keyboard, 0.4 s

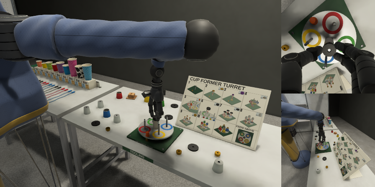R 80 580 997, 0 100 0, -30 0 96, 27, tips 0 -25 176, 15 25 179, -15 25 178. Base. Camera 710, -1 40 91, 100 2 0

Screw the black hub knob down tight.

> a2 e41 x15
